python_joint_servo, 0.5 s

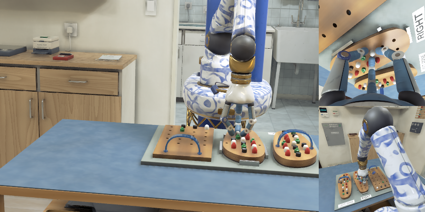R joints -19 34 -13 109 12 38 -119, 495 72 851, 0 1 -100, -47 88 0, 20, tips 0 -18 146, 16 9 146, -16 9 147. Torso joints 516. Base. Camera 1938 19 1269, -96 -13 -24, -14 99 3
arm.servo_j([-0.338, 0.592, -0.220, 1.910, 0.210, 0.658, -2.073])
arm.gripper.move(0.020)
arm.move_thumb(0.000, -0.018, 0.146)
arm.move_index(0.016, 0.009, 0.146)
arm.move_middle(-0.016, 0.009, 0.147)
torso.move(0.516)
base.move(0.000, 0.000, 0.000)

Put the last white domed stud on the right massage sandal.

arm.servo_j([-0.305, 0.480, -0.233, 2.009, 0.183, 0.669, -2.107])
arm.gripper.move(0.021)
arm.move_index(0.016, 0.010, 0.146)
